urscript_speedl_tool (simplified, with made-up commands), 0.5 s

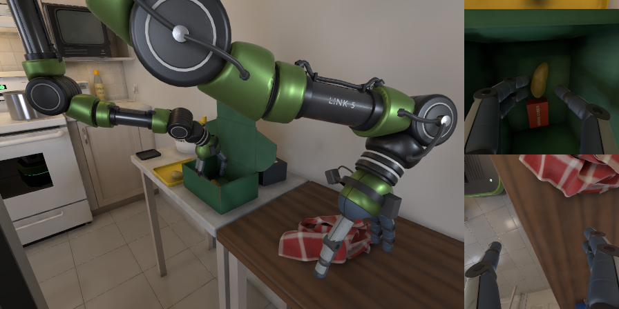R 202 311 319, 0 100 0, 91 0 42, 126, tips 0 -75 146, 12 74 147, -12 74 147. L -73 384 776, 13 99 11, 86 -16 49, 41, tips 0 30 146, 12 -28 147, -12 -29 147. Base. Camera 436, -1 36 93, 100 2 0

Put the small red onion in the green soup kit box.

right: speedl(in_tool([0.000, -0.001, -0.001, 0.00, 0.00, 0.00]), a=5)
right: rq_move(0)
right: set_thumb([0.000, 0.000, 0.000])
right: set_index([0.000, 0.000, 0.000])
right: set_middle([0.000, 0.000, 0.000])
left: speedl(in_tool([0.096, -0.012, -0.136, 0.08, -0.09, -0.63]), a=5)
left: rq_move(135)
left: set_thumb([0.000, 0.018, 0.000])
left: set_index([0.000, -0.020, 0.000])
left: set_middle([0.000, -0.017, 0.000])
set_base([0.000, 0.000, 0.000])
